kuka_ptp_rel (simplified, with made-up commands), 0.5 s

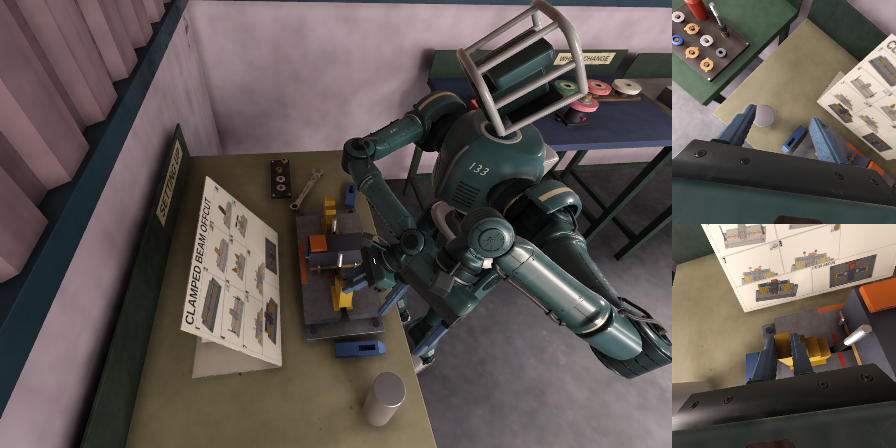R joints 89 -13 -95 82 -134 101 108, 481 126 160, 69 -17 -70, -25 -97 -1, 19. L joints 113 66 -80 109 -101 96 54, 490 342 363, 56 14 -81, 24 -97 0, 74. Torso joints 468. Base. Camera 712 516 896, -29 -60 -75, -92 38 5

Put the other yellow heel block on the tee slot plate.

R: PTP_REL {A1 -0.87, A2 -0.23, A3 -1.32, A4 -0.51, A5 -0.97, A6 -0.71, A7 0.43}
R: GRIP(0.3)
